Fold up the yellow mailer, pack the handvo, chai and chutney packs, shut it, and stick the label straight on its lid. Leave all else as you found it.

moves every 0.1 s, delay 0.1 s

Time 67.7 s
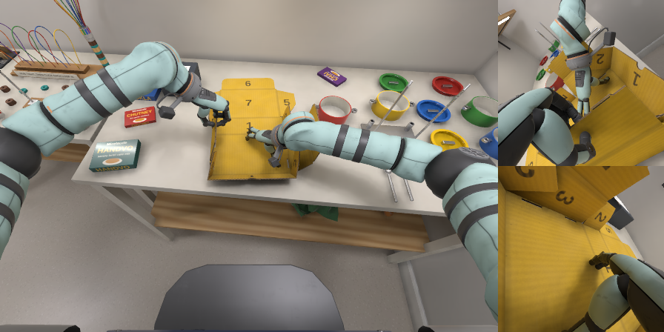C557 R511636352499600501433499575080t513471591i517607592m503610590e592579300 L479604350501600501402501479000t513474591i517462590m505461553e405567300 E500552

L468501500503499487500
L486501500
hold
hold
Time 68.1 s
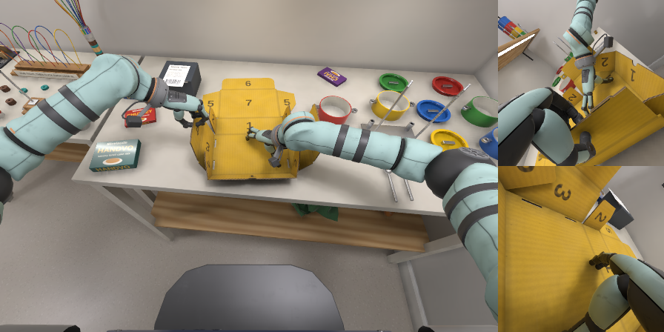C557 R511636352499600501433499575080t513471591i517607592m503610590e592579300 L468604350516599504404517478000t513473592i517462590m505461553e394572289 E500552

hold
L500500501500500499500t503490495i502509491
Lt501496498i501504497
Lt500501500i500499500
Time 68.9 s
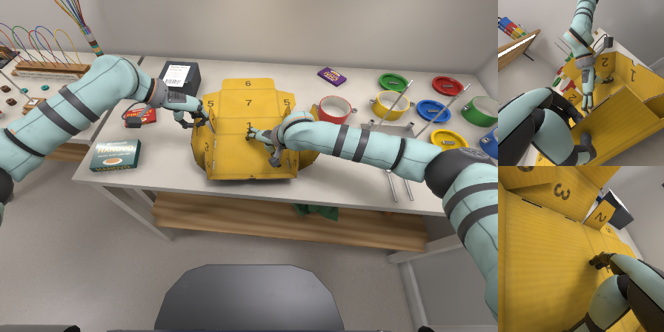C557 R511636352499600501433499575080t513471591i517607592m503610590e591579300 L468605350517598504404517478002t513475592i517460591m505461553e394573289 E500552

Lt500508500i498485500m500501504
Lt500511499i497480500m500500505
Lt500510500i498482500m500500505
Lt499507499m500500504
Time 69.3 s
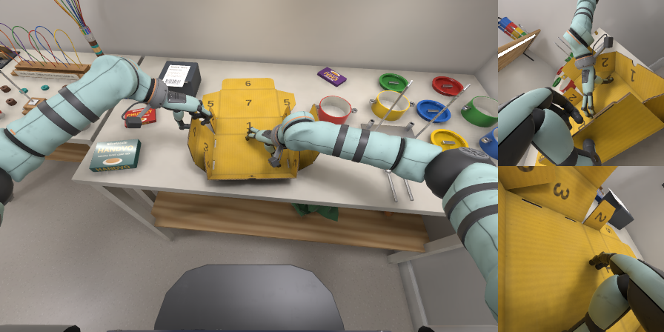C557 R511636352499600501433499575080t513471591i517607592m503610590e591579300 L468605350517598504404517478023t513487591i514441592m505462558e394573289 E500552

Lt500504500i499495500m500501504
L499499501
L494494501m500501502
L489488500
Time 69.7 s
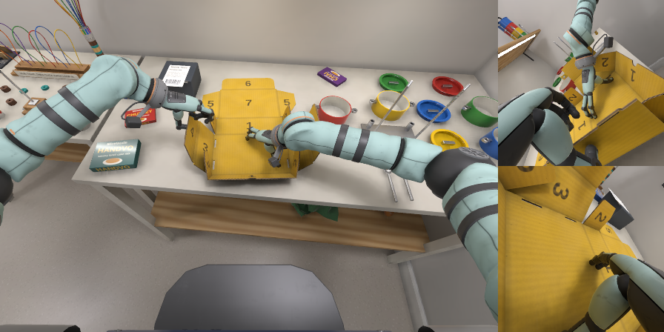C557 R511636352499600501433499575080t513471591i517607592m503610590e591579300 L467604350517598504404517478029t513491591i513436592m505463562e394572289 E500552

L489479500t500499500
L492472500t500497500
L495479501t500496499
Lt501495499
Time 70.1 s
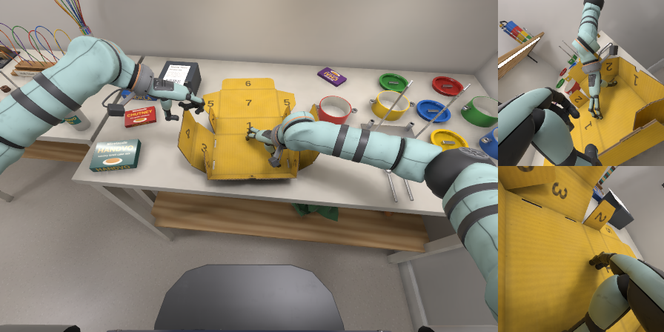C557 R511636352499600501433499575080t513471591i517607592m503610590e591579300 L463594350517598505404517478026t513489591i513436592m505463562e391567288 E500552

hold
hold
Lt500500501i500498501m500500501
Lt500507507i500489504m499497509
Lt500520511i501472504m498482527
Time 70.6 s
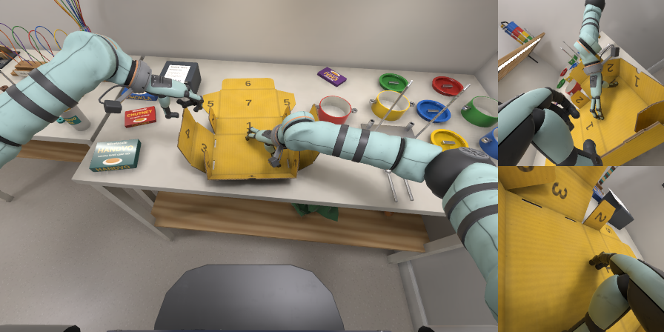C557 R511636352499600501433499575080t513471591i517607592m503610590e591579300 L463594350517598504404517478024t513486591i513435592m505463563e391567288 E500552

Lt500533506i503464500m498448533
Lt499539492i505468495m499436521
Lt498528488m500443501
Lt499515489i502490495
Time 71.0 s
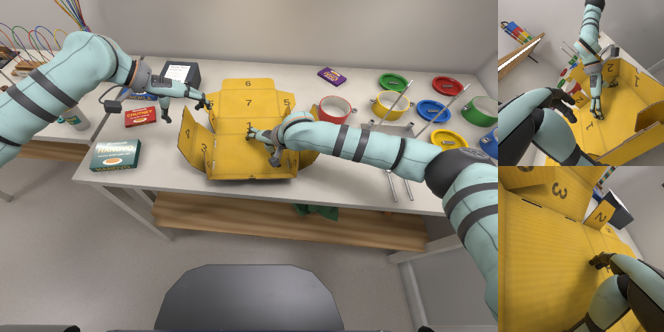C557 R511636352499600501433499575080t513471591i517607592m503610590e591579300 L463594350517598504404517478081t513523597i517396593m503410598e391567288 E500552

Lm500487494
hold
L499499504500500501500t501495505i500504504m500504505
L496499511503500503500t500490508i500510508m500511509
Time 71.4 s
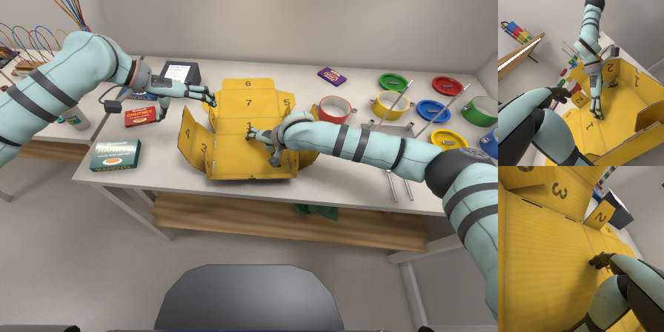C557 R511636352499600501433499575080t513471591i517607592m503610590e591579300 L463594350517599504404517478081t512531589i518390590m503390591e391566289 E500552

L494499517505500505500t500489508i500512509m500512509
L493499519505501506500t500491506i500513509m500513508
L493500519505501506500i500512508m500512507
L494500519505500505500t500496502i500513506m500512505
